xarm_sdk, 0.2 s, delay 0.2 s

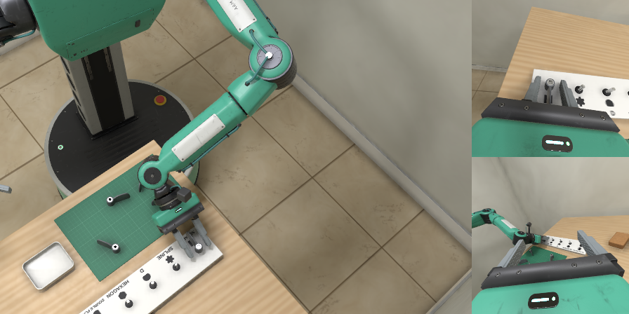R 482 -422 246, 68 73 -7, 72 -68 -12, 110. L 679 -69 29, 84 7 -54, 8 -100 -1, 40. Camera 1068 -292 1312, -38 30 -88, 53 84 6
right.set_servo_cartesian([481.7, -422.0, 245.5, -119.9, -81.9, -13.3])
right.set_gripper_position(850)
left.set_servo_cartesian([678.8, -68.5, 29.4, -179.2, -57.2, 3.9])
left.set_gripper_position(307)

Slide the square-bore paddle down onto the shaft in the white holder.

right.set_servo_cartesian([481.7, -421.9, 245.4, -120.2, -82.0, -13.0])
left.set_servo_cartesian([658.6, -70.0, 75.7, -179.3, -57.2, 4.0])
left.set_gripper_position(323)
